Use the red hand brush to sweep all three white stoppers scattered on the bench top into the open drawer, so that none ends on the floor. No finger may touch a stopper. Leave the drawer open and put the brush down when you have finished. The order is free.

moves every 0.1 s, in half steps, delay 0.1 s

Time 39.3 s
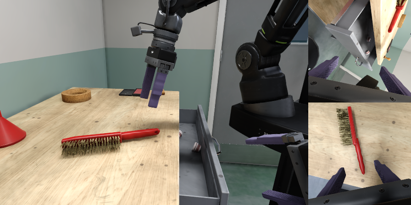C518 R496544389475596491468500595086e592455378 L560571348469548582473413541110e610461311

Re502500501
R502496501
hold
hold
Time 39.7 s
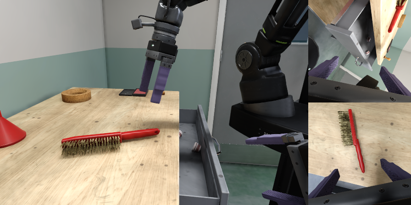C518 R496542389475596491468500595110e593455378 L560571348468548582473413541110e610461311

hold
hold
hold
hold
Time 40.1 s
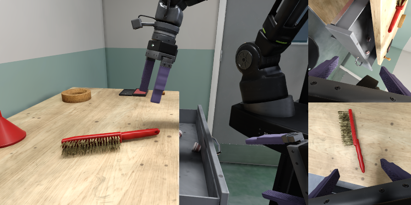C518 R496542389475597492468500595110e593455378 L560571348468548582473413541110e610461311

hold
hold
hold
hold
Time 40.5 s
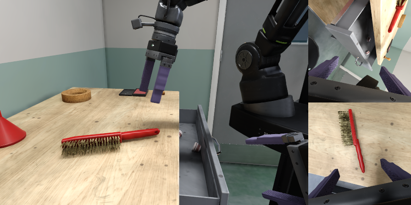C518 R496542389475597492468500595110e593455378 L560571348468548582473413541110e610461311

done
